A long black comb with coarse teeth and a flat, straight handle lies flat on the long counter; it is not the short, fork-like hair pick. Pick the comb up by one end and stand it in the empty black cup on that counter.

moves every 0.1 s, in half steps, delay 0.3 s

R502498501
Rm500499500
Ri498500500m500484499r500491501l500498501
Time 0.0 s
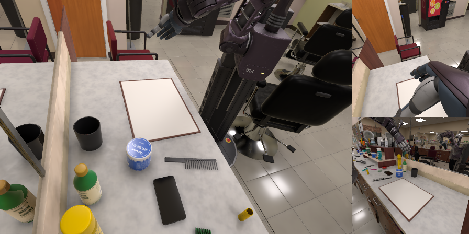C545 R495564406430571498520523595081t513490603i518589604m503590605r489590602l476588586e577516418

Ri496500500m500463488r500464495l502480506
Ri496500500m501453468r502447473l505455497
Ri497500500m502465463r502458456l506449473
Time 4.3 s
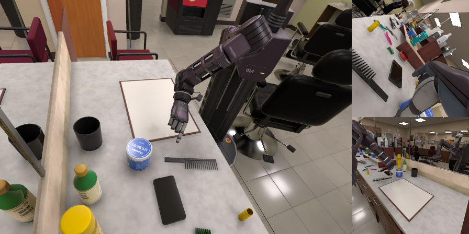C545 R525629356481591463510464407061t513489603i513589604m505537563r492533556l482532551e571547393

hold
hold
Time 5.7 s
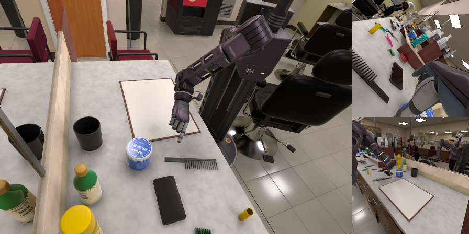C545 R526629356481591463510464407059t513490604i513587604m505537563r492533556l482532551e571547393

R494530475523500489500i500490491
R493532472523500489500i501491496
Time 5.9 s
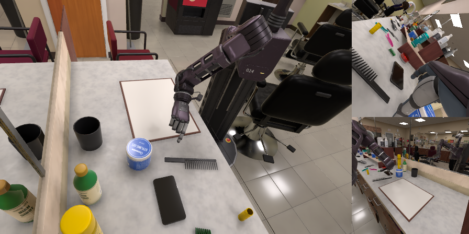C545 R525630355482592465510466406045t512499602i513577602m505537563r492533556l482532551e571547393

R494536471523500489500t499495490i500498499
R493540472523502489500t499502487i500496499
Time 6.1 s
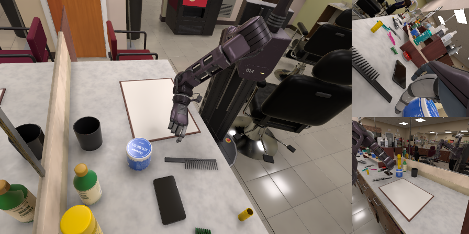C545 R525633353486595471509472404029t517511604i513569594m505537563r492533556l482532551e569549392

R493546472523502489500t500509491i500498500
R493552472523500489500t500510495
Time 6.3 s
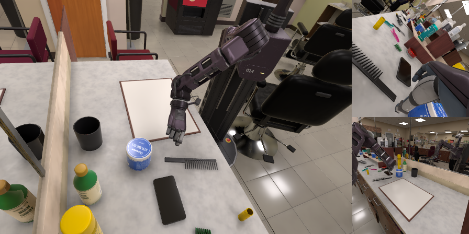C545 R524637350490597479508480402031t514507601i513564592m505537563r492533556l482532551e568551392

R493550477519500491500t500501500i501496499m500500499r500501499l500501499
R495546482514500493500t500497500i500499500m501500500r500501500
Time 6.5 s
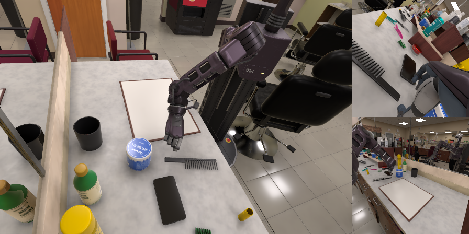C545 R524641348493599487506487401029t513508594i513563591m505537563r492533556l482532551e565554391

R499538488t500500499i500499500
R501530494503500499500t501508497i501494498m500500498r500500499l500500499
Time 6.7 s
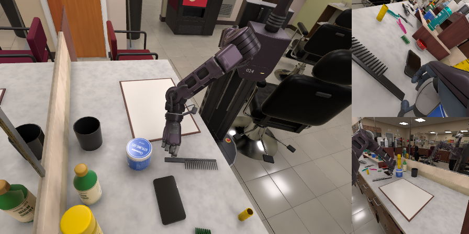C545 R523646345497600495506495400022t513515591i514562592m505537563r492533556l482532551e563559390

R501524498t500504499i500501500m499500500r500499500l501500500
R501518498t501500500r500499500
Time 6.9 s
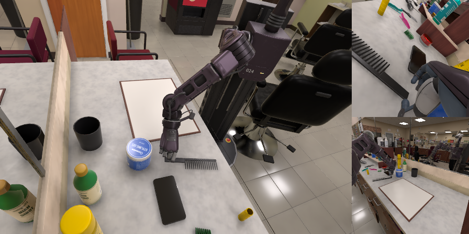C545 R522651344499600499506499400024t513512592i514560591m505537562r492534555l482533550e562563389

R502512501t500499500m500500501r500500501l500500501
R502510501
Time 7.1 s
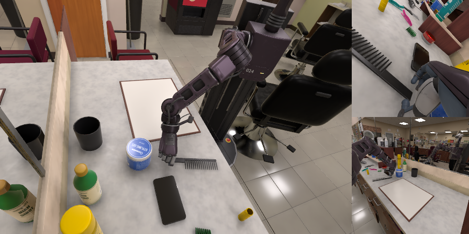C545 R522654343500600500506500400017t514517590i514557590m505537561r492534555l482533549e561566389

R502506501t500501500
R502504501
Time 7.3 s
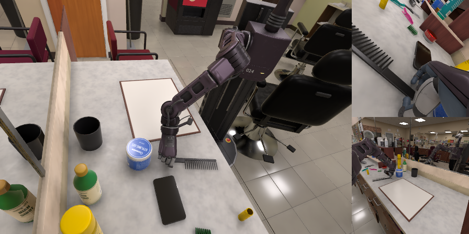C545 R522656343500600500506500400020t514516590i514561591m505537562r492533555l482533550e561567388

hold
R501504503i500502501
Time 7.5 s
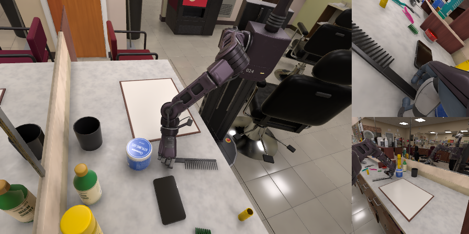C545 R522657343500600500506500400019t514517590i514561591m505537562r492534556l482533550e561567388

hold
Rt500500501i499502502
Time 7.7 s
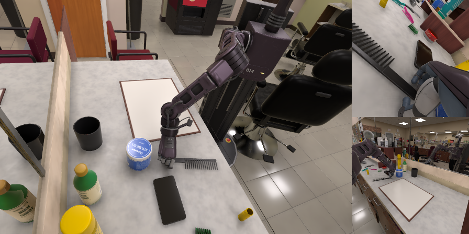C545 R522657343500600500506500400019t514517590i514561590m505537562r492534556l482533550e561568388

R502504501
Rt501508501i501493502
R502502501t500506500i500498500
Rt501506499i501495499m500500499r500500498l501500498
R501502503t500508497i501492497m500500497
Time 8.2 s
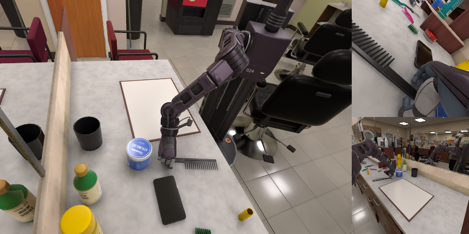C545 R522657343500600499506500400019t514518590i514561591m505537562r492534556l482533550e561568388

R501500503t501508497i502491497r500500497l501500498
R502498501t501508497i501492497m500500497l500500498
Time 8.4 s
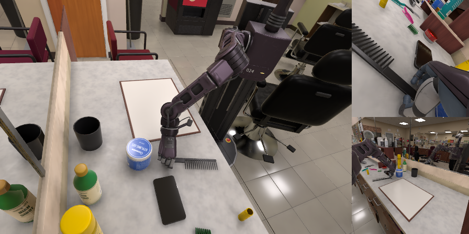C545 R522657343500600500506500400012t514523590i514558591m505537562r492534556l482533550e561568388

Rt501508497i501492497m500500497r500500498l500500498
Ri501491497r500500498l500500498
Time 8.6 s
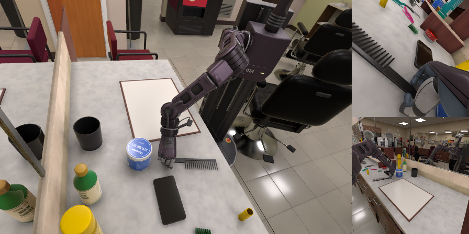C545 R522657343500600500506500400009t514525589i515555590m505537561r492534555l482533549e561568388

Rt501509497m500500497r500500498l500500498
Ri502490496r500500498
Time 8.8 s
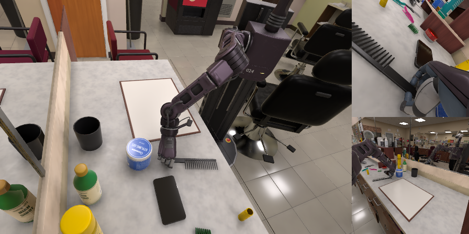C545 R522657343500600500506500400007t514526589i515555590m505537559r492533553l482533547e561568388

R502492501t501510496m500500498r500500498l500501498
R504482502m500500498r500500498
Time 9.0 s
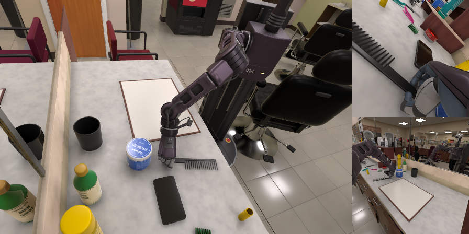C545 R522657343500600500506500400007t514526590i515554590m505537557r492533552l482533546e561568388

R505462503498500504500
R512442503498500508500
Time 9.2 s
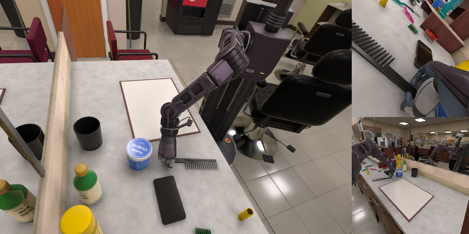C545 R522657343500600500506500400007t515526590i515554591m505537555r492533550l482533545e561567388

R516418503500500520500m500501499r500501499l500501499
R521404503498500532500e564418514
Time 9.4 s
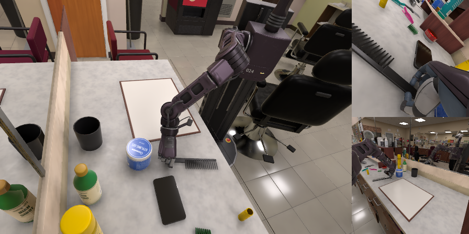C545 R522655343499600500506500400007t515526590i515554591m505537554r492533549l482534544e562565389

R523392502497500540500e563400530
R525388503498500543500e556396542
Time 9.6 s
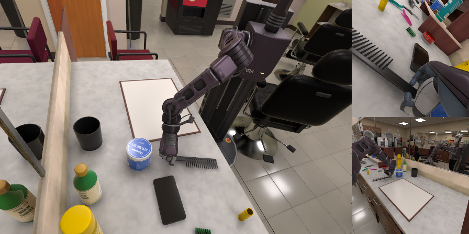C545 R523650343497600499506499400007t515526590i515554591m505537554r492533549l482534544e564562389

R520388505499500544500t501511495i501490496r500501499e550404548
R513388506499500544500e550418550
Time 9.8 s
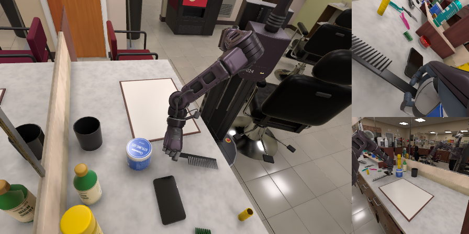C545 R524639343484599498506499400008t515526590i515554591m505538553r492534548l482535543e573549391

R506388507498498541500e542430551
R497386507497496539500e535436552
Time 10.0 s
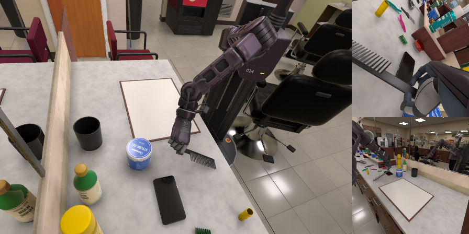C545 R526628343470595497506499400008t515526590i515554591m505538553r492534548l482535543e578540396

R482386511497494530500e510440553
R467388513500492520500i502490495r499501499e482442558
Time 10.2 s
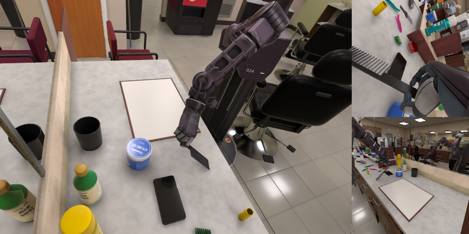C545 R527617343456590497506500400008t515526591i515554591m505538553r492535547l482535543e583533401

R446392517499492513500e450444560
R427402519498492508500e441458550
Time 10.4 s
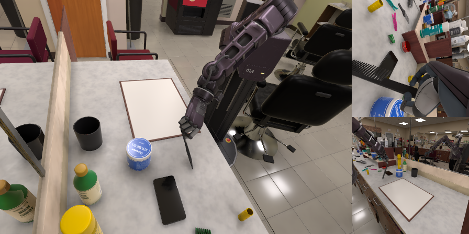C545 R526606344445584495508500400007t515526591i515554591m505538553r492535547l482535543e585527406

R410422522499492506500e439478531
R399442523501492507500
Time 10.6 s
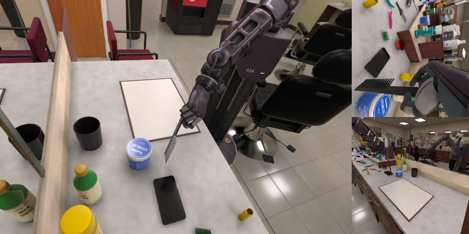C545 R522595345441580494511500401007t515526591i515554591m505538553r491536547l482535543e581521412

R390458523499492506500
R384472525498492508500
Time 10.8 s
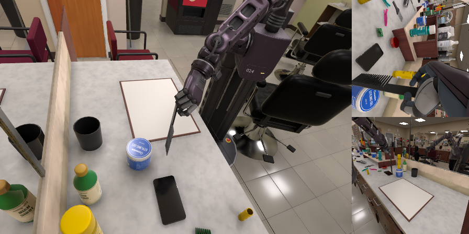C545 R516587346439579492513499401007t515526591i515554591m505538553r491536547l482535543e578519415

R382486526498492508500
R380492525498492508500
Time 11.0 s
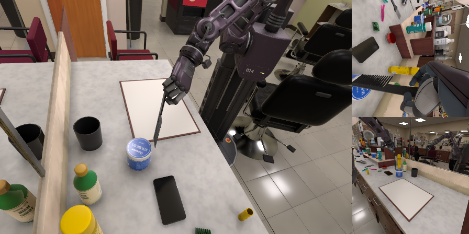C545 R503580349438578490516500401007t515526591i515554591m505538553r491536547l482535543e569519417

R383496525499492506500e414542495
R385498524498492508500
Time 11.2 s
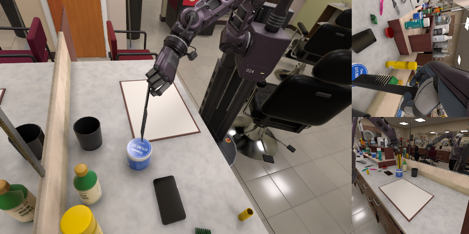C545 R492578351436576488519500402007t515526591i515554591m505538553r491536547l482535543e560520417

R398500521498494508500
R409498519497494505500
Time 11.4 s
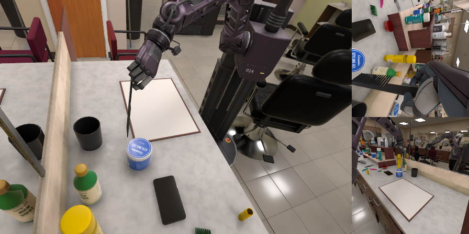C545 R479578353435575486521500402007t515526591i515554591m505538553r491536547l482535543e551524417

R426498516498496504500
R440498514498496504500
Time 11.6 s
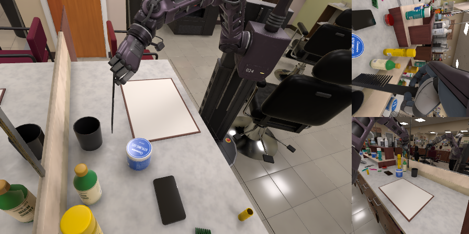C545 R468578356434573484524500403007t515526591i515554591m505538553r491536547l482535543e544529417

R458498509498498504500
R475498506498498504500
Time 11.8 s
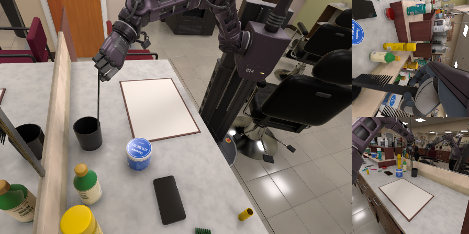C545 R459578357433572482526500403007t515526591i515554591m505538553r491536547l482535543e537534418

R489498504
hold
